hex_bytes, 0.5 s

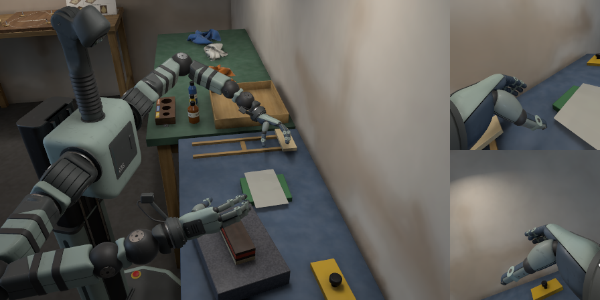R -17 559 619, 56 13 81, 78 -42 -47, 81, tips 13 -10 103, 18 89 104, 3 90 105, -11 90 102. L 158 769 1156, 7 75 -66, -96 23 15, 73, tips 13 4 104, 18 -82 105, 3 -82 105, -11 -83 102. Base. Camera 874, -2 57 82, 100 3 0

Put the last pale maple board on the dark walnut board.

8008008008008008000008008008008008008008008008008008008002A07355C87A6825848165800800800800800800800800800800800800800800800
